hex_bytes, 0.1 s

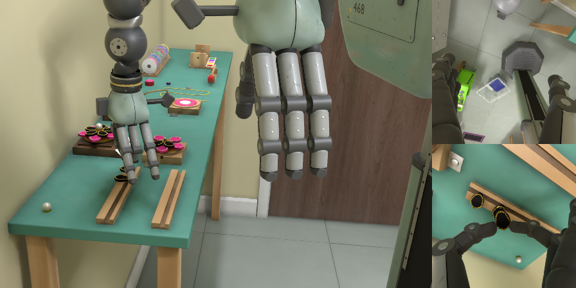R -161 423 912, -3 100 3, 49 4 -87, 16, tips 0 -19 129, 23 92 138, 0 15 131, -23 92 138. L 58 177 462, 0 100 0, -24 0 97, 126, tips 0 76 145, 23 -74 147, 0 -74 147, -23 -74 147. Base. Camera 488, 2 39 92, 100 -4 0

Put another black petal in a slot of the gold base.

8AB7CE7E07E37EF599FDC8008008008007FC80F8007E77F7800800800800800800800800800000800800800800800800800800800800800800800800800
